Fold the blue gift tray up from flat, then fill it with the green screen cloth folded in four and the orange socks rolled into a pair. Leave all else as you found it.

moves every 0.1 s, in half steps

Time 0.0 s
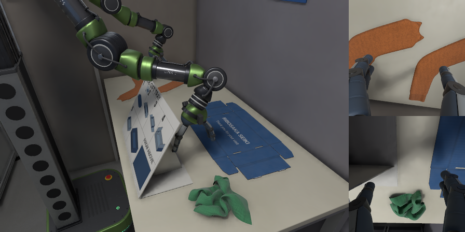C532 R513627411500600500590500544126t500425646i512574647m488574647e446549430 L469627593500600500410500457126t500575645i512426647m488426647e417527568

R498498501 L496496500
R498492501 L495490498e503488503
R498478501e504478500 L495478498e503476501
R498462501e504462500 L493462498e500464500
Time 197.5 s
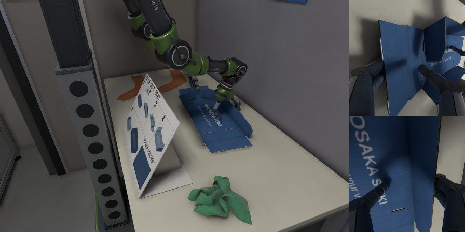C532 R561649492523597505595477522068t500457645i512543647m488542646e497558449 L528646559530579446506442419045t500531645i512469647m488469646e459559558

Rt500496501
hold
hold
Rt500495501 L498494502i500503500
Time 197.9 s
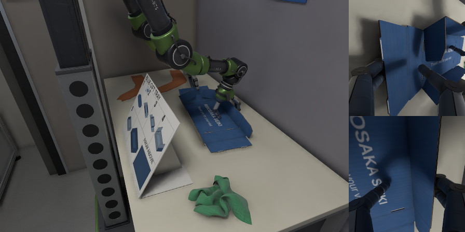C532 R561649492522597505595477522068t500457645i512543647m488542646e498558450 L528646559530579446506442418045t500531645i512469647m488469646e459559558

R498512498 L497490503500500502500
L495478505499500504500
Rt500495501 L495468503499500506500
L496458499i500502499
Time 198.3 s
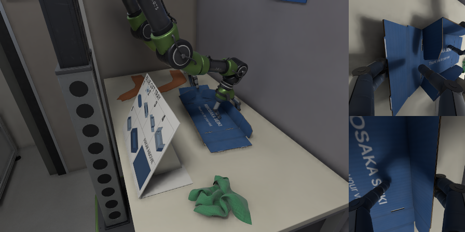C532 R561649492522597505595478522069t500457645i512543647m488542646e498558450 L528643559528579446507442419045t500531645i512470647m488469646e458560557

Rt500495501 L498452491499500504500
L499452484499500504500
Rt500494501 L501452476499500504500
L502456470499500504500
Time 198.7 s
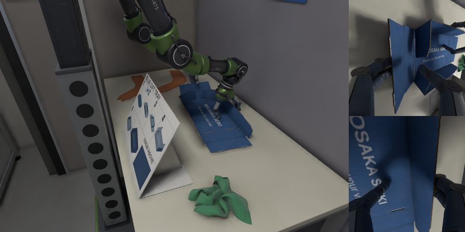C532 R561649492522597505595478522069t500456645i512543647m488542646e498558450 L528636557526580446509442419045t500531645i512469647m488469646e454562553

L503458466501500504500
L504460464501500504500
L504462460503500505500
L505466458501498504500i500504499
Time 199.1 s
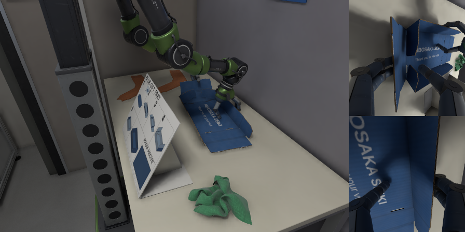C532 R561649492522597505595478522069t500456645i512543647m488542646e498558450 L528630552524581447510443418046t500531645i512469647m488469646e449563548

Rt500494501 L505470456503498505500
L506472454503498505500
L506476452503500505500
L506480452503500507500
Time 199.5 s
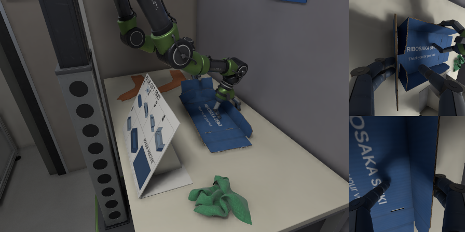C532 R561649492522597505595478522069t500456646i512543647m488542646e498558450 L529626545522583448512445417045t500531645i512470646m488469646e446564544

L508484451503500507500
L508488451503500507500
L509492449505500507500
L509498449505500507500
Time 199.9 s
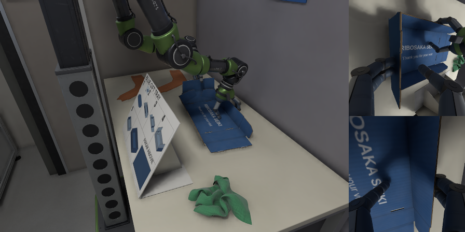C532 R561649492522597505595478522069t500456646i512543647m488542646e498558450 L531624538519585450514447416045t500531645i512471646m488469646e444565541

L508500451505498505500i500502500
L506504460505498505500
L504504470
Li500500501
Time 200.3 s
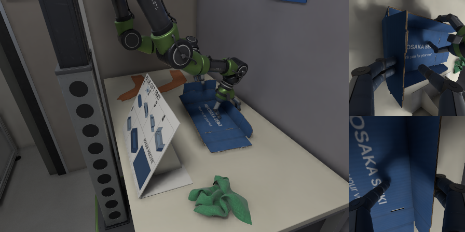C532 R561649492522597505595478522069t500456646i512543647m488542646e498558450 L532624532517586453517450415044t500531645i512471646m488469646e443565539

hold
hold
Rt500493500
Li500499500
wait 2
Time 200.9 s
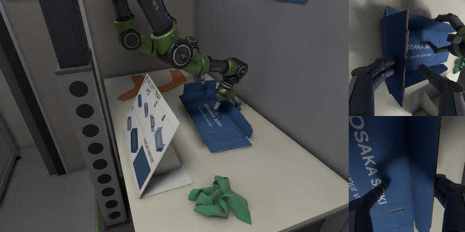C532 R561649492522597505595477522070t500456645i512543647m488542646e498558450 L532625532517586453517450415045t500531645i512470647m488469646e442565539

L499496496
Rt500494501 L499492496
R495514497 L502486492502500500500
L502480488504500501500
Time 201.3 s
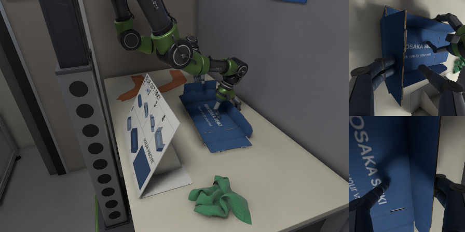C532 R561649492522597505595477522070t500456646i512543647m488542646e498558450 L532624531517587453517451415046t500531645i512469647m488469647e442565539

L504482482
L505490477504500501500
L506498473504500501500i500501500
L507504469506500501500m500502500
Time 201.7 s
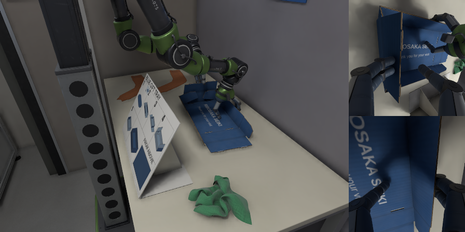C532 R561649492522597505595478522069t500456646i512543647m488542646e498558450 L532622528516588455517453414046t500531645i512468647m488468647e441565538

L507508469506500501500
L507512469508500502500
L506516471508500502500i500502499m500503500
L506520473508498502500
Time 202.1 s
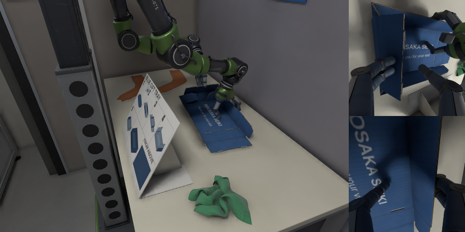C532 R561649492522597505595478522069t500456646i512543647m488542646e498558450 L533624524515590459517457412046t500531645i512470646m488468647e441565537

L505524477510498502500i500501500m500504500
Rt500493500 L505526478510498502500
L503522484508500502500
L502518488506500501500
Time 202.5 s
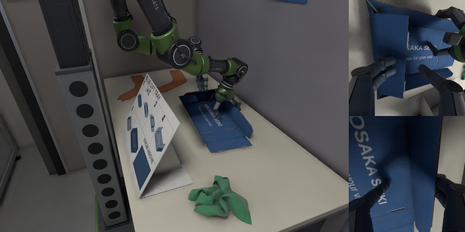C532 R561649492522597505595478522069t500456645i512543647m488542646e498558450 L534627521515592463518461410044t500531645i512470647m488471646e441565537

hold
Rt500493501 Lm500500501
Lm500499501
hold
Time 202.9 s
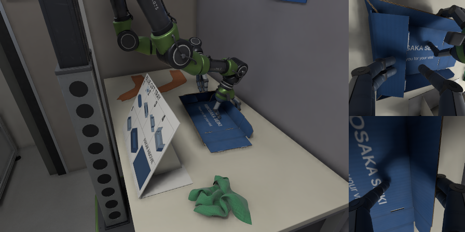C532 R561649492522597505595477522069t500456645i512543647m488542646e498558450 L534628520514593465518463409044t500531645i512470647m488472646e441565537

L498502500500500498500m500498501
Lm500497501
Rt500492501
Lm500496501
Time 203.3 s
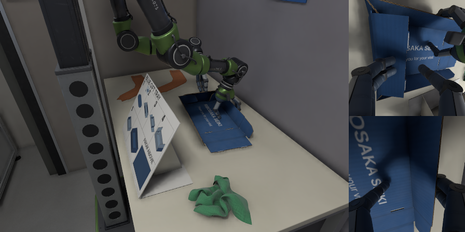C532 R561649492522597505595478522069t500456646i512543647m488542646e498558450 L534628520515593465518463409044t500531645i512470647m488472647e441565537

hold
Lm500495501
hold
Lm500495501
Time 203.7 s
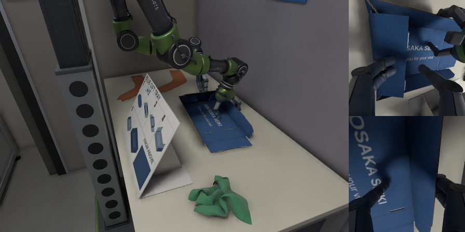C532 R561649492522597505595478522070t500456646i512543647m488542646e498558450 L534628520515593465518463409044t500531645i512470647m488471646e440565537

Rt500493500 L500504500m500495501
Lm500494501
R495514497
Lm500494501
hold
L498506498502500500500
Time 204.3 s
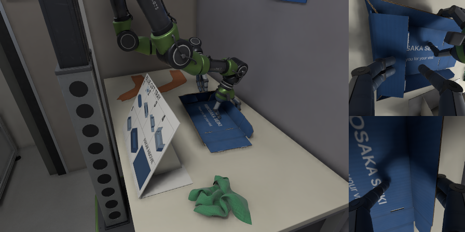C532 R561649492522597505595477522070t500456646i512543647m488543646e498558450 L534628520515593465518463409045t500531645i512470647m488470647e441565537

L498510498m500495501
L498514498504500501500
L498516500504500501500
L498518500504500501500
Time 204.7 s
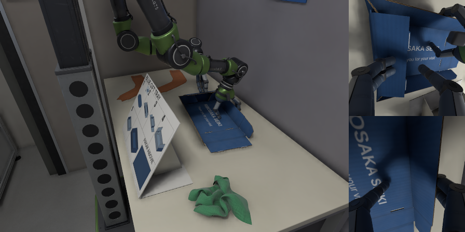C532 R561649492522597505595477522070t500456646i512543647m488543646e498558450 L534629520514593467518465408045t500531645i512470647m488470646e441565537

L500520502504498501500
L499520504504498501500
L497518503m500492502
L497516503504500501500
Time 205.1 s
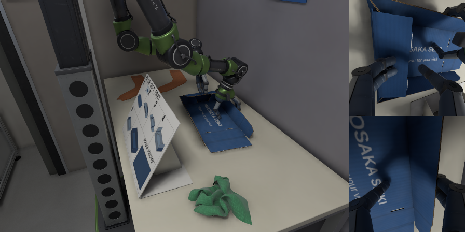C532 R561649492522597505595477522069t500456645i512543647m488543646e498558450 L534631521514594469519467408042t500531645i512471646m488474645e441565537

Li500498500m500489503
Lm500487503
Lm500485503
Rt500492500 Li500497501m500484503
Li500497501m500483503
Li500496501m500482503
Lm500481503
Lm500480503
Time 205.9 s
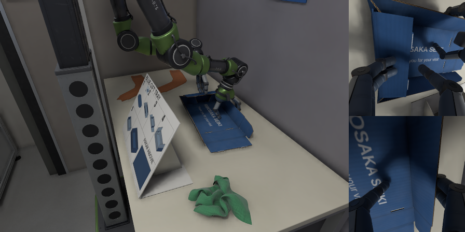C532 R561649492522597505595477522070t500456645i512543647m488543646e498558450 L534631521513595470519468407043t500531645i512471646m488473645e441565537

L497510505i500496501m500480503
L496510509m500480503
L495510515i500496501m500480503
L492510517m500481503
